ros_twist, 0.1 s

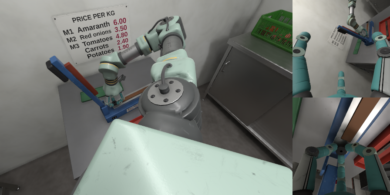R 350 -454 98, 6 7 -100, -73 68 0, 21, tips 0 -19 146, 15 10 145, -17 10 146. L 459 45 444, -9 -99 -7, -91 11 -41, 142, tips 0 82 147, 71 -41 147, -71 -41 147. Base. Head -73 51. Camera 49 -74 692, 19 -60 -77, -95 -30 0

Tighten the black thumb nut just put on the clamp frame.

right_twist: {linear: {x: -0.001, y: 0.006, z: -0.001}, angular: {x: 0.10, y: 0.07, z: -1.90}}
right_gripper: {position: 0.006}
right_thumb: {thumb_x: 0.000, thumb_y: 0.000, thumb_z: 0.000}
right_index: {index_x: 0.000, index_y: 0.000, index_z: 0.000}
right_middle: {middle_x: 0.000, middle_y: 0.000, middle_z: 0.000}
left_twist: {linear: {x: 0.000, y: 0.000, z: 0.000}, angular: {x: 0.00, y: 0.00, z: 0.00}}
left_gripper: {position: 0.142}
left_thumb: {thumb_x: 0.000, thumb_y: 0.000, thumb_z: 0.000}
left_index: {index_x: 0.000, index_y: 0.000, index_z: 0.000}
left_middle: {middle_x: 0.000, middle_y: 0.000, middle_z: 0.000}
cmd_vel: {linear: {x: 0.000, y: 0.000}, angular: {z: 0.00}}
head: {pan: 0.00, tilt: 0.00}
